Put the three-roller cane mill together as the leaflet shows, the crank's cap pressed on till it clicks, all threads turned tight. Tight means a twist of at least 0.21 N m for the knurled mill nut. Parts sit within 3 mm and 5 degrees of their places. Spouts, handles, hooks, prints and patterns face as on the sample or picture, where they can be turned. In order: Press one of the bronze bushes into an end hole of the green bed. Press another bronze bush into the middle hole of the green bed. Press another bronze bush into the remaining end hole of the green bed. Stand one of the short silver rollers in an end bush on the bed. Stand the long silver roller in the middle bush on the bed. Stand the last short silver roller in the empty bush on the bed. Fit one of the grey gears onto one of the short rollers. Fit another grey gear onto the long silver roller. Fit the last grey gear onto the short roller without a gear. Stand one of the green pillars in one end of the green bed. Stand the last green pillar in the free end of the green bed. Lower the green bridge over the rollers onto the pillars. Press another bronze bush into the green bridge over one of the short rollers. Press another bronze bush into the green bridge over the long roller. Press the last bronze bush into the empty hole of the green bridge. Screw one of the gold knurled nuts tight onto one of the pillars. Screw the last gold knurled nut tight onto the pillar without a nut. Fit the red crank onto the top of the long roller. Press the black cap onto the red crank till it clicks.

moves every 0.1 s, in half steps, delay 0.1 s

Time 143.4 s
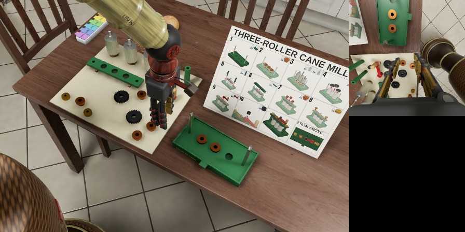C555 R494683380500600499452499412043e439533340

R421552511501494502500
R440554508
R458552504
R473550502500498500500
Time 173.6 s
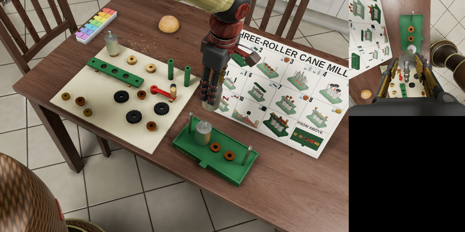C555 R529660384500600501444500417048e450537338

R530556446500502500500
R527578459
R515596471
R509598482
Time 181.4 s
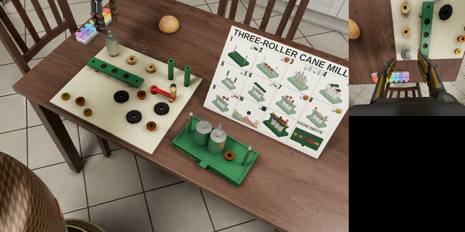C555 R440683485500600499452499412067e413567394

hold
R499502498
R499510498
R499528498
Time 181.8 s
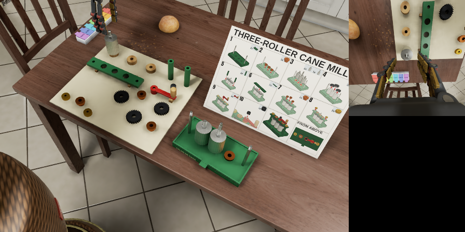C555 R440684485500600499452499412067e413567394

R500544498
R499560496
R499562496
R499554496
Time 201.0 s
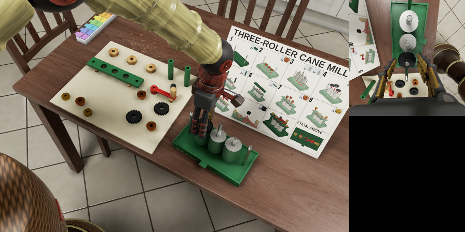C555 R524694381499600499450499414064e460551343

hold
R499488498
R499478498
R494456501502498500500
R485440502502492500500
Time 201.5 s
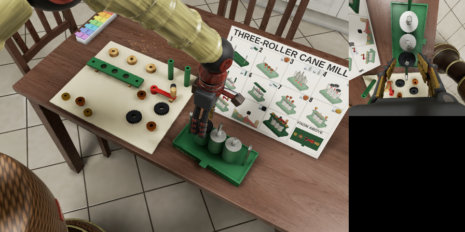C555 R524692381499600499450499414066e459550343

R469436511500484500500
R451450517500478500500
R434476525500470500500
R429494528500464500504
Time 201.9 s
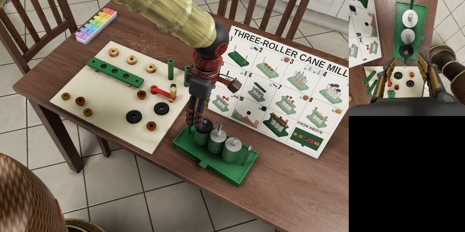C555 R520683382499600499456499410066e452542341

R425510529500460502500
R427518527500460502500
R428526525501460502500
R430528526502460500500
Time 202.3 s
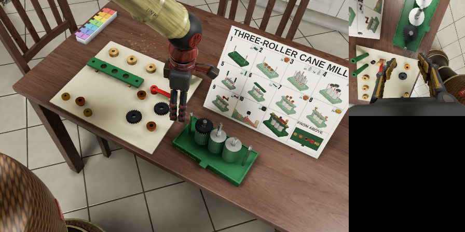C555 R504683389500600499484499401071e445539345

R430532524502458500500
R434530525502458500500
R432534524500458500500
R430538526500460500500
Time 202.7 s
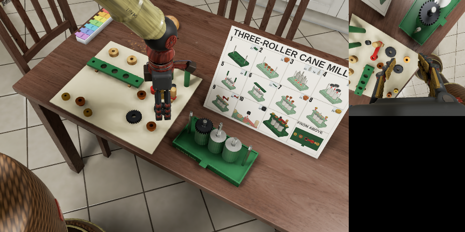C555 R491690395500600499513499401070e441540349

R427542527502460500500
R428544525502462500500
R437542523502468500500
R444540519502476500500
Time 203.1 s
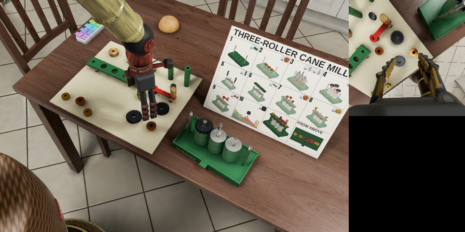C555 R478698400500600499537499407070e436543356

R457536514501484502500
R469530509500488502500
R482524506
R491518502
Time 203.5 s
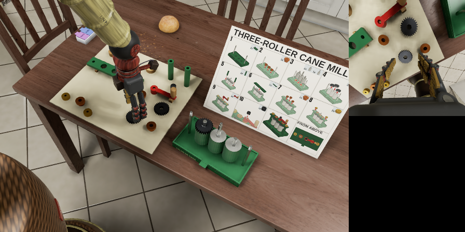C555 R467707404499600499552500415070e434547362

R496512499502500500500
hold
R499500498
hold
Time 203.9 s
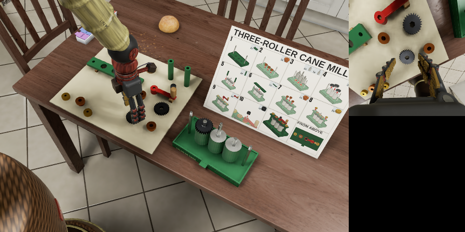C555 R466710405499600499553500415070e435549363

hold
R500502498
R500510498500500498500
R501524496
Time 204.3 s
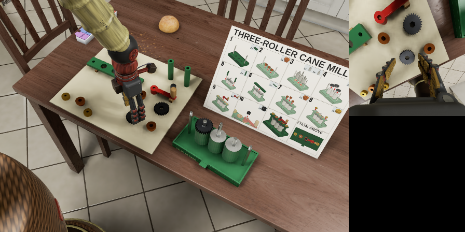C555 R466711405499600500553500415070e435550364

R499534498500498498473
R499528498
R499514498
hold
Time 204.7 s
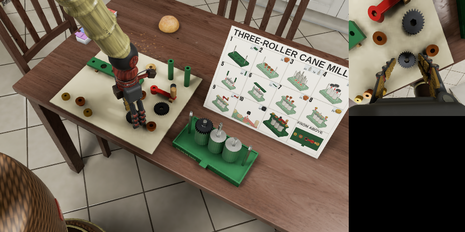C555 R466717405500600500554500416070e436554366

hold
Re514502512
hold
hold
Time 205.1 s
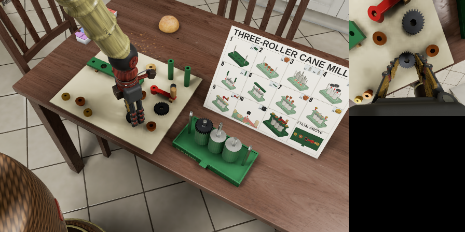C555 R466717405500600500554500416050e437554366

hold
R500492498
R500480498
R503456497500504500500
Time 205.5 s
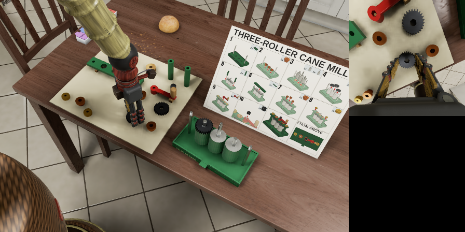C555 R466717404500600500554500416049e437554367

R510430494500508500500
R524408485500516500500
R543400478500526500500
R557408471500534502500
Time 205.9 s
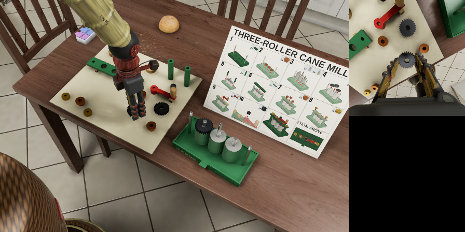C555 R469706404501600500549500413049e435546361

R563422468500538502500
R563438468500540500500
R563448468500542500500
R562456468498542500500
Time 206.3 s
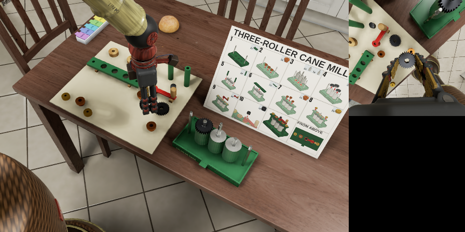C555 R482689397500600500522500402049e436537351

R563460468498540500500
R563464470499540498500
R563468468500540500500
R563470468500540500500
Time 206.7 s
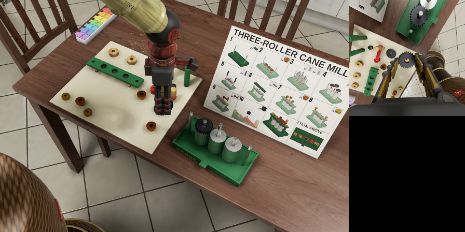C555 R495682391500600499493499400049e440535346

R566470467500540498500
R566472467500540498500
R566472465500540500500
R571472464500542500500
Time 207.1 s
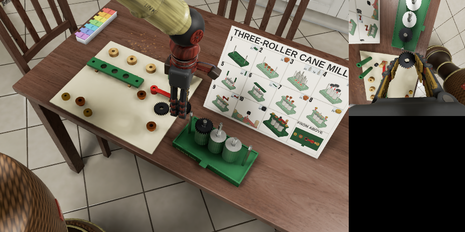C555 R507677386500600500469500405049e444535341

R575472463499540498500
R575476463499536498500
R571478464500532498500
R562486468500528500500
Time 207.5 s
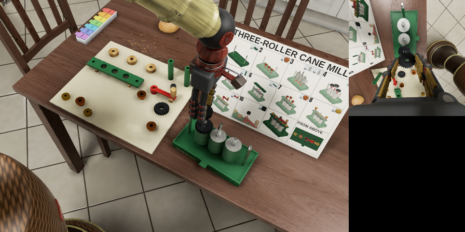C555 R524672378500600499442499419049e451537338

R550492473500522500500
R538498480500514498500
R526502486500508498500
R513508489
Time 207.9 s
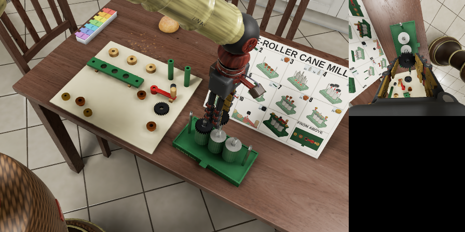C555 R534672374500600500431500428049e456541335

R508508494500502500500
R503506497
hold
R497500497
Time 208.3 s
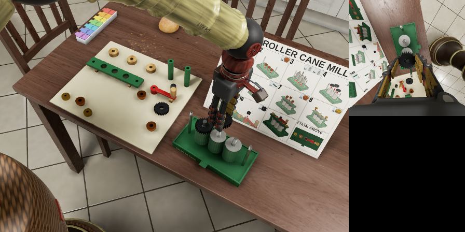C555 R535674373500600500430499429049e458543335

hold
hold
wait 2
R500500498500502500500
R500506498
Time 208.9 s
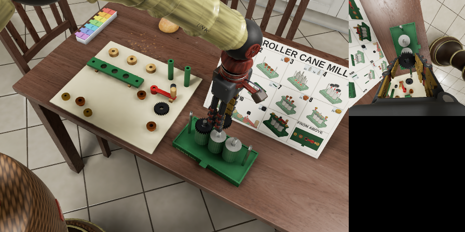C555 R535674373500600500430499429049e458543335

R499524498
R499538498
R499542498
R500532498500500498500
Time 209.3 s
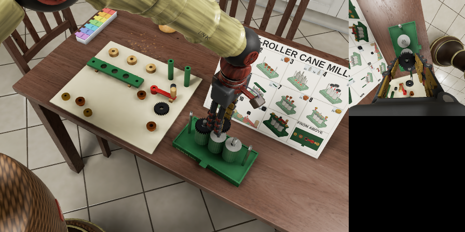C555 R535681373499600499430499429049e460546336

R499522498
R497514497
R497510497
R499512498
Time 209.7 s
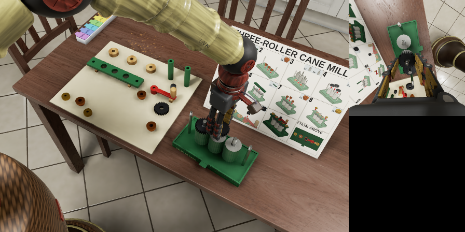C555 R535686373500600499430500429049e462548337

R500518498
R500520498
R499518498
R499512498
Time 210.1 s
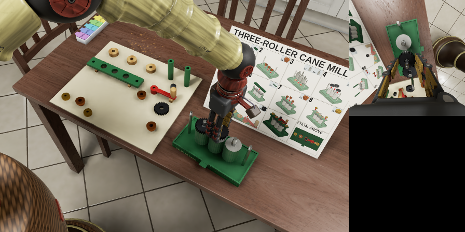C555 R535690373500600499430499429049e463551338

R499510498
R499510498
R499508498
R500504498
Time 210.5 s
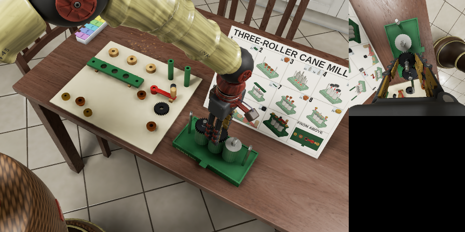C555 R535693373500600499430500429049e465553339

hold
hold
R499498498500500500517
hold
hold
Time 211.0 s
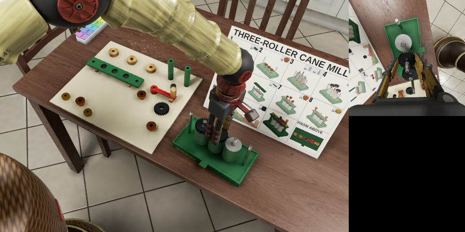C555 R535694373500600499430499429049e465553339

hold
hold
hold
hold
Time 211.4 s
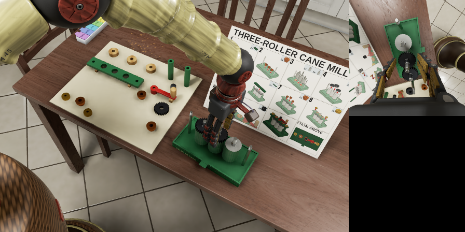C555 R535694373500600499430499429066e465554339

hold
R499490496
R499480498
R494458501500498500500
R485440509500494500500
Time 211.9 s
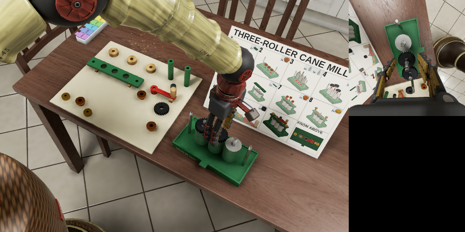C555 R535692373500600499430499429066e465553338

R471432526500484500500
R451440541500476500500
R437456555500468500500
R432470559500462500504
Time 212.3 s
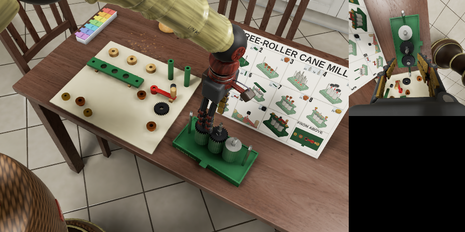C555 R528680379501600499439500421066e458545339

R432486559500460502500
R434494558501460502500
R437502555501460502500
R438506553502460500500
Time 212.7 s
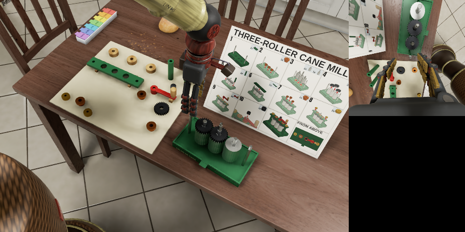C555 R515678392500600499463499407068e450541344

R438512553500460500500
R438518553502460500500
R440528551501462502500
R445540546501464502500
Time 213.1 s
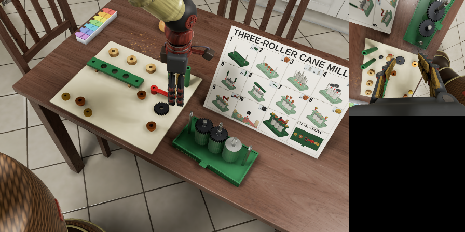C555 R502682403500600499490499400070e444541350

R451552541502466500500
R458564535502470500500
R467570527502476500500
R477572519502482500500
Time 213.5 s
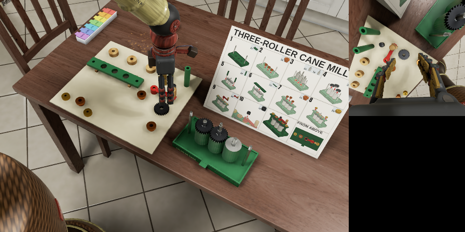C555 R493693411500600499513499401070e443546358

R485566509500490500500
R491560502500494500500
R496544501
R496530499502498499500
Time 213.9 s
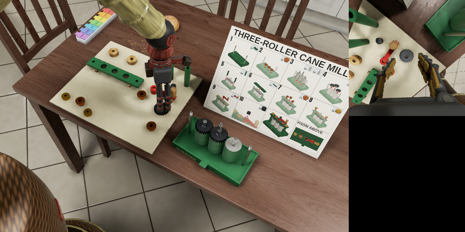C555 R491706414500600499520499402070e445555364

R498512500
R499504498
hold
hold
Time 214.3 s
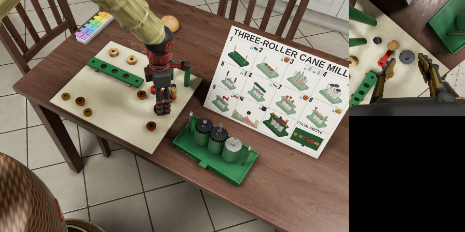C555 R490711414500600500521500402070e446558366

hold
R499502498
R499508498
R499522498
R500530498500502502473
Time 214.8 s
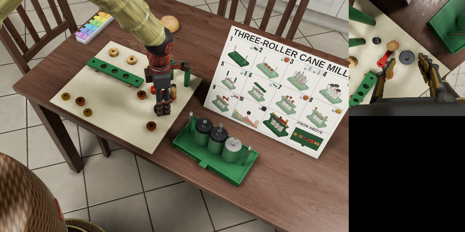C555 R490712414500600500521500402070e446559366

R499528496
R500512498
R499500498
hold
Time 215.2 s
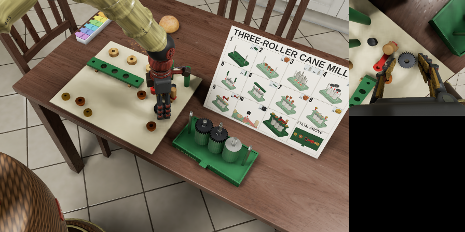C555 R491717414499600499520500402067e448563368

hold
hold
hold
R499492498
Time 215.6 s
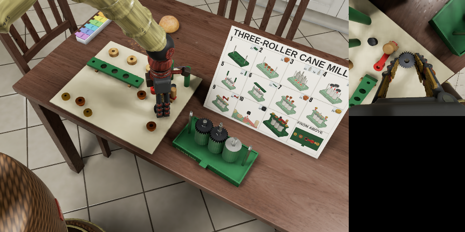C555 R490717414499600499520500402049e448563367

R500482498
R501456496
R504430493
R512404486500506500500
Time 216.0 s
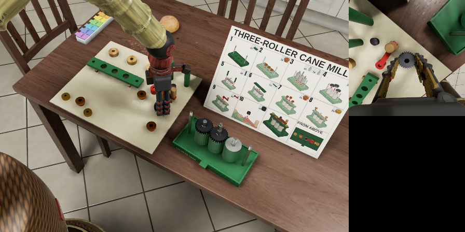C555 R491714414499600499520500402049e447561366

R522392479500510500500
R535390467500514500500
R545396458500518500500
R556406448500524500500
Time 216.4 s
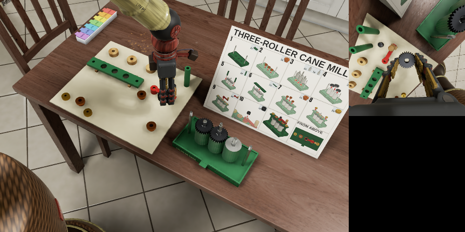C555 R496692409500600500513500401049e444548359

R563416444500528500500
R569426437498530501500
R574434432498532501500
R579442429500534500500
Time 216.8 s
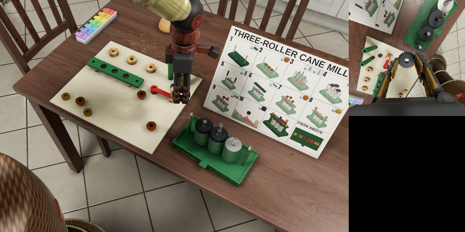C555 R509676398499600500493500400049e445540348

R580450425500534500500
R580458425500534498500
R583464424499536498500
R580478425498536500500
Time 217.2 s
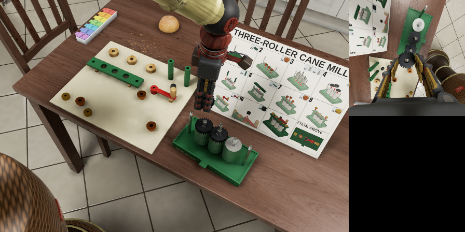C555 R525668384499600501470500405049e450538339

R579490429498534500500
R567508438500528500500
R554522449500522498500
R538534464500516498500
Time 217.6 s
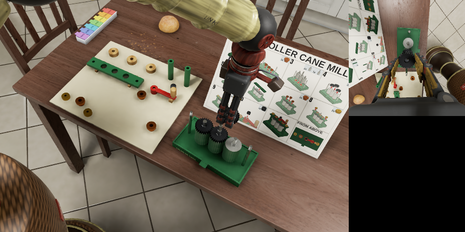C555 R540667371498600500449499414049e458541333

R527542474499512498500
R515548483498508500500
R509548488500506500500
R503538495
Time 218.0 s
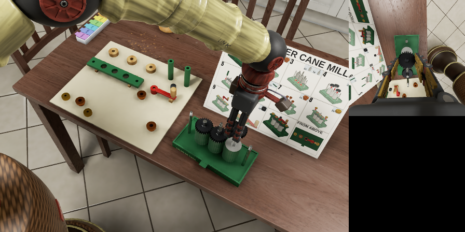C555 R546677366499600500443499418049e464548332

R499526496
R499512498
R499504498
hold
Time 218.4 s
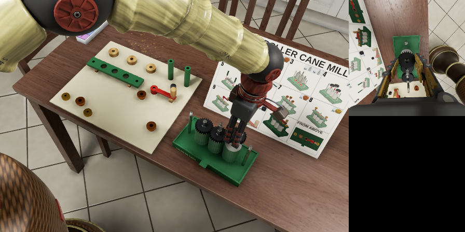C555 R546683365499600500442500419049e467551332

R498496500
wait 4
R499500498
R498504500
R496508499500498498500
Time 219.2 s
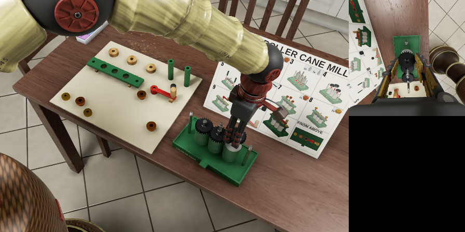C555 R546683365499600500442500419049e467551333

R498510500
R497512497
R499514498
R499518498
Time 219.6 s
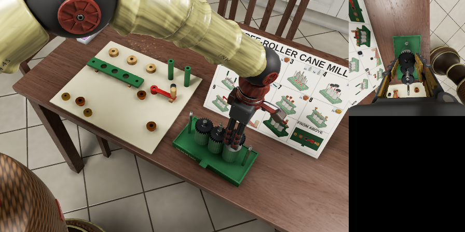C555 R546686365500600500443500418049e467553333

R499520498
R499518498
R498512500
R498510500
